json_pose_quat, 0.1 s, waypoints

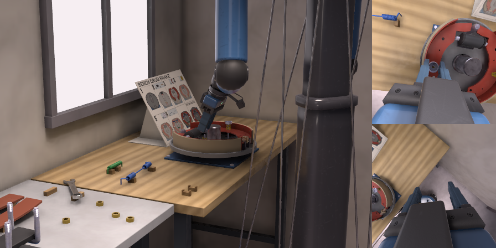R 427 -370 1093, 42 0 -91, 0 -100 0, 69. L 312 186 913, 29 24 -93, 64 -77 0, 26. Base. Camera -1552 1109 1412, 89 -41 -23, -42 -91 0
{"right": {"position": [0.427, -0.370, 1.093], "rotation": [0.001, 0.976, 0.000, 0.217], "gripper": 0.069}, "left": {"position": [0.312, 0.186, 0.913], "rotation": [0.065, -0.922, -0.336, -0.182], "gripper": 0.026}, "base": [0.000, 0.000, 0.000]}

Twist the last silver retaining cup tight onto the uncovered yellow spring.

{"right": {"position": [0.427, -0.369, 1.093], "rotation": [0.000, 0.978, -0.002, 0.209]}, "left": {"position": [0.312, 0.185, 0.909], "rotation": [0.069, -0.922, -0.335, -0.180], "gripper": 0.001}, "base": [0.000, 0.001, 0.000]}
